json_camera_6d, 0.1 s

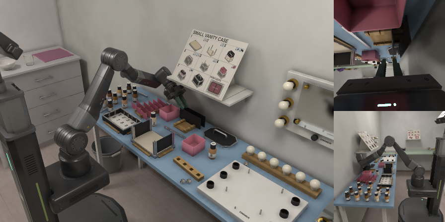R 97 -27 1636, 52 82 -24, 77 -32 56, 18. Base. Camera 908, 0 -87 -50
{"arm": {"position": [0.097, -0.027, 1.636], "rotation": [-0.380, 0.473, 0.795, 0.766, -0.321, 0.558], "gripper": 0.018}, "base": [0.000, 0.000, 0.000]}

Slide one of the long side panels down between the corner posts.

{"arm": {"position": [0.103, -0.023, 1.640], "rotation": [-0.383, 0.474, 0.793, 0.763, -0.322, 0.561], "gripper": 0.018}, "base": [0.000, 0.000, 0.000]}
